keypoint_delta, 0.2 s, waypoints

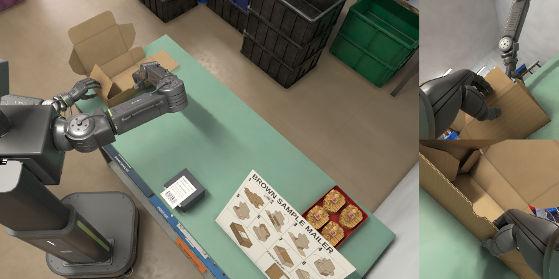R -266 1258 961, 5 100 -4, -69 6 72, 0, tips 13 32 103, 17 41 102, 5 42 103, -10 41 100, -23 43 92. L -440 1197 888, 60 61 52, -47 79 -39, 33, tips 13 -16 105, 18 -61 105, 3 -63 105, -10 -63 102, -23 -65 92. Base. Camera 2084, 4 88 48, 100 -4 0

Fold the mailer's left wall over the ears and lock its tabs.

R500512500500501497500501497t506538475i500484492m499493496r500499500l500500500 L502505503502499500505490502t500500500i500498500m500500500r500500500l500500500 B500500500
